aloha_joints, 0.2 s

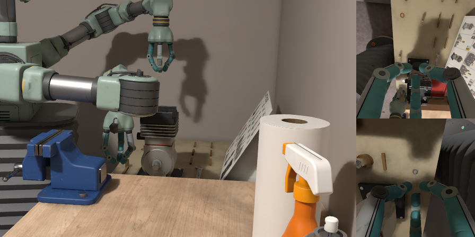R joints 87 26 -91 130 -129 110 109, 347 -74 103, 0 0 -100, -76 65 0, 16, tips 0 -16 146, 14 8 147, -14 8 147. L joints 122 38 -100 86 -111 127 23, 507 234 350, 0 1 -100, 94 33 1, 17, tips 0 16 146, 14 -8 147, -14 -8 147. Torso joints 294. Base. Camera 314 -1334 494, 16 97 -21, 99 -16 3
[2.137, 0.657, -1.743, 1.503, -1.940, 2.225, 0.393, 0.12, 0.000, 0.016, 0.146, 0.014, -0.008, 0.147, -0.014, -0.008, 0.147, 1.522, 0.458, -1.580, 2.271, -2.245, 1.918, 1.904, 0.11, 0.000, -0.016, 0.146, 0.014, 0.008, 0.147, -0.014, 0.008, 0.147, 0.294, 0.000, 0.000, 0.000]

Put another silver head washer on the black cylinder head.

[2.137, 0.657, -1.743, 1.504, -1.940, 2.225, 0.393, 0.11, 0.000, 0.016, 0.146, 0.014, -0.009, 0.147, -0.014, -0.008, 0.147, 1.412, 0.457, -1.657, 2.246, -2.374, 1.868, 1.976, 0.12, 0.000, -0.017, 0.147, 0.015, 0.009, 0.147, -0.015, 0.008, 0.147, 0.294, 0.000, 0.000, 0.000]
